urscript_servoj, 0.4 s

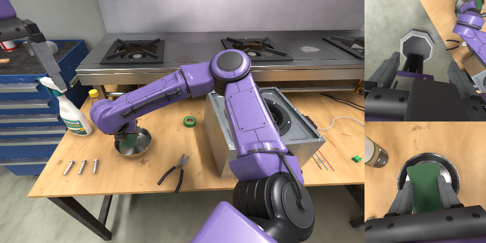R joints 119 42 55 107 -75 -94 -43, 558 -252 96, 35 -36 -87, -71 -71 0, 47. L joints 157 -11 48 50 40 -134 95, 421 -52 441, 0 0 -100, 0 -100 0, 94. Torso joints 624. Camera 106 -61 584, 49 -53 -69, -74 -68 0
servoj([2.0831, 0.7383, 0.9582, 1.8689, -1.3038, -1.6430, -0.7567]) # right
rq_move(128) # right
servoj([2.7447, -0.1990, 0.8311, 0.8769, 0.7008, -2.3442, 1.6607]) # left
rq_move(0) # left
set_torso([0.624])

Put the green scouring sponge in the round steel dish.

servoj([2.0002, 0.7278, 0.9211, 1.8275, -1.4153, -1.5477, -0.7710]) # right
rq_move(130) # right
servoj([2.7452, -0.1983, 0.8311, 0.8781, 0.7004, -2.3435, 1.6601]) # left
